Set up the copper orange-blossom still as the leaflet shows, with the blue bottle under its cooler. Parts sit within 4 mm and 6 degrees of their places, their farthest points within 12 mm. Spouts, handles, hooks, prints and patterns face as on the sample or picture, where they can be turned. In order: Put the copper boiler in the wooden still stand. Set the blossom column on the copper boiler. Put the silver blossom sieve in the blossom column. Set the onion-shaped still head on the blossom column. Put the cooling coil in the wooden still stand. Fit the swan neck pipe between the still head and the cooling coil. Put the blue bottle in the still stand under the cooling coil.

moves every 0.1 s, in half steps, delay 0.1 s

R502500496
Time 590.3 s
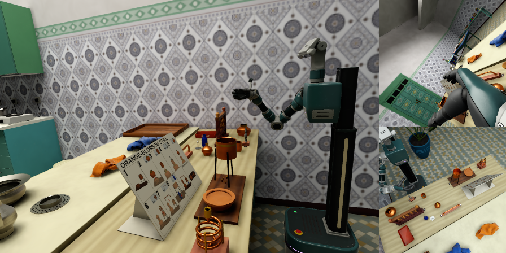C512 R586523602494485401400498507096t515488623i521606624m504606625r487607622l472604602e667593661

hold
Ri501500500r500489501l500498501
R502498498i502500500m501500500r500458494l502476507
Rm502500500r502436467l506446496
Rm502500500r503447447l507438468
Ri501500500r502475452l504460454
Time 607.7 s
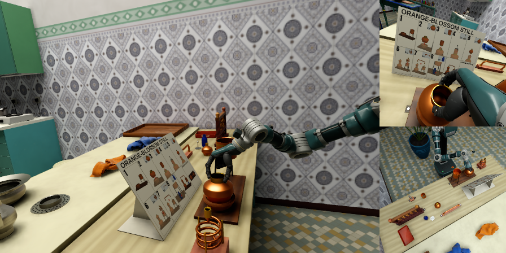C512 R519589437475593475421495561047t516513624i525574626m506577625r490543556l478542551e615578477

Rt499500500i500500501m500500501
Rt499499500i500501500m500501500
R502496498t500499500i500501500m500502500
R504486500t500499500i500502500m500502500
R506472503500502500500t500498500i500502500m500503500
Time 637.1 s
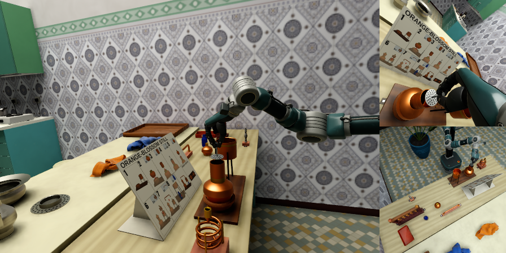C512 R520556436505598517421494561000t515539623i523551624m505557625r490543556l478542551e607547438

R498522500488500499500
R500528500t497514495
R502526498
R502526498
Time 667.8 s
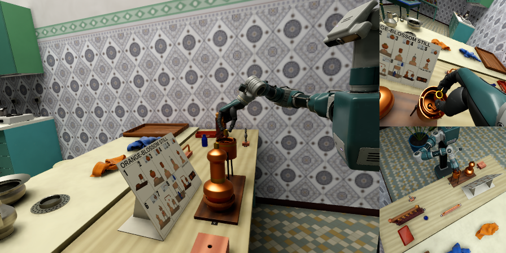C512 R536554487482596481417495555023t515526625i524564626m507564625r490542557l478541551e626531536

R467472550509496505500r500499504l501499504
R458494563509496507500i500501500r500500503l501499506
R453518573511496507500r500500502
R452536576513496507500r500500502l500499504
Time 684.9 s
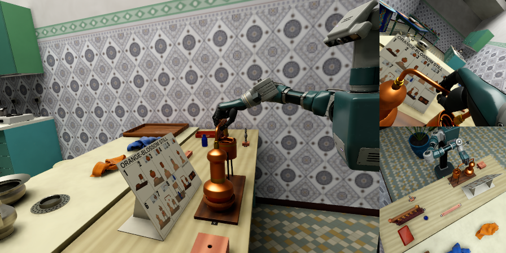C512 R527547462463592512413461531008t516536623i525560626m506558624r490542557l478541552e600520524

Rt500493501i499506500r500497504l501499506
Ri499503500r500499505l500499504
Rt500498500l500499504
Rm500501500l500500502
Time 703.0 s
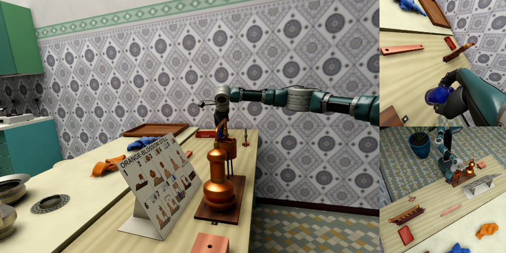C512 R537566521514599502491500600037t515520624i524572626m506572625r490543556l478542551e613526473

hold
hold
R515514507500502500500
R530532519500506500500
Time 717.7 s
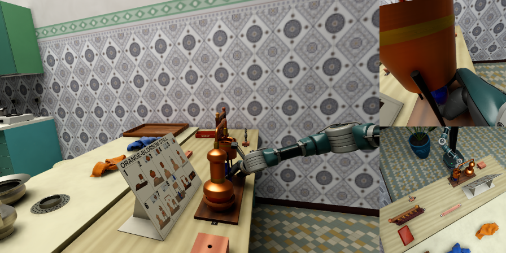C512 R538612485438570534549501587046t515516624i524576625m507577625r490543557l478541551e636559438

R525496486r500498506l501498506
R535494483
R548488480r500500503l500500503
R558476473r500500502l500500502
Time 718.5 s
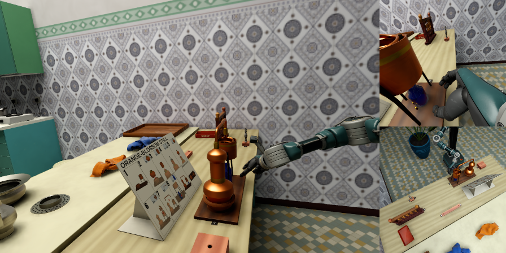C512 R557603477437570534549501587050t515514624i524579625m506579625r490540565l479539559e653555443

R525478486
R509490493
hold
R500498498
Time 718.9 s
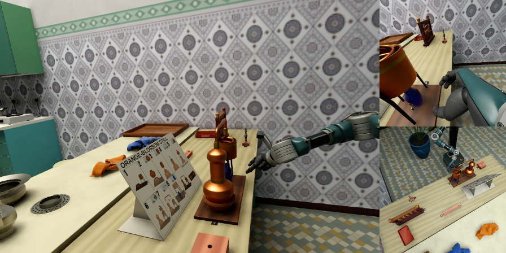C512 R561600475438570534549501587050t515514624i524579625m506579625r490540566l478539559e659551445

hold
hold
hold
hold
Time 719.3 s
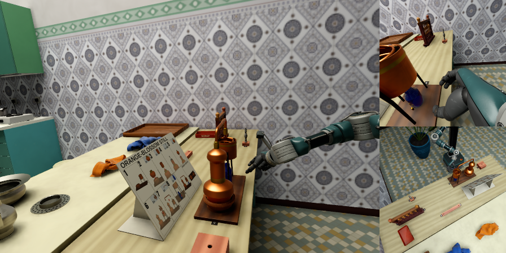C512 R561599475438570534549501587050t515514624i524579625m506579625r490540566l478539559e658551445

hold
hold
hold
hold
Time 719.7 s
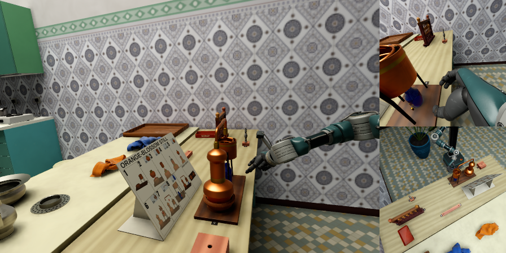C512 R561599475438570534549501587050t515514624i524579625m506579625r490540566l478539559e658551445

done
